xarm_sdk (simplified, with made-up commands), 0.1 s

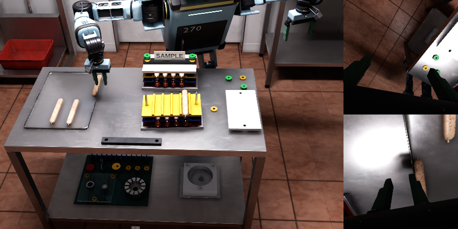R 303 -552 91, 0 0 -100, -26 -97 0, 32. L 452 342 292, 1 0 -100, 7 -100 0, 110. Base. Camera 1788 -500 1228, -71 14 -69, 22 98 -3
right.set_servo_cartesian([303.0, -552.1, 91.4, -179.8, 0.3, -15.2])
right.set_gripper_position(247)
left.set_servo_cartesian([452.3, 342.5, 292.1, 179.9, -0.4, 4.1])
left.set_gripper_position(850)
base.move(0.0, 0.0, 0.0)

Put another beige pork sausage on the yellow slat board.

right.set_servo_cartesian([282.5, -584.8, 77.3, -180.0, 0.3, -15.2])
left.set_servo_cartesian([452.3, 342.3, 291.6, 179.9, -0.4, 4.1])
